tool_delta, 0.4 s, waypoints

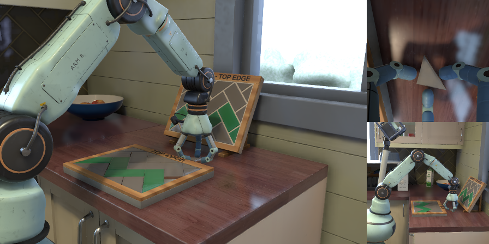R 44 355 1024, 0 100 0, 93 0 37, 37, tips 0 -27 132, 23 13 133, -23 13 133. Base. Camera 359, 0 22 98, 100 -1 0

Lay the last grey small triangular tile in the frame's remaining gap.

R500500500500500500487t500506500i494496500m506496500 B500500500
